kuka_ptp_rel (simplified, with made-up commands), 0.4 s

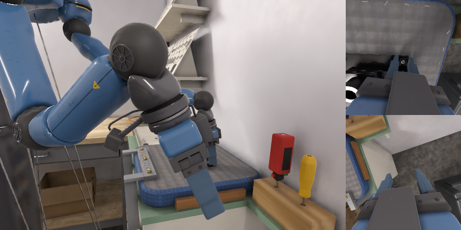R joints 34 21 102 16 -102 -34, 549 -459 200, 42 4 -91, 10 -99 0, 64. L joints -26 46 40 -6 -77 33, 657 -44 79, 18 2 -98, 11 -99 0, 26. Torso joints 804. Base. Camera 491 -733 368, 3 98 -17, 100 -3 1

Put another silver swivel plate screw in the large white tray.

L: PTP_REL {A1 -0.02, A2 -0.24, A3 0.35, A4 -0.01, A5 -0.10, A6 0.01}
L: GRIP(0.4)
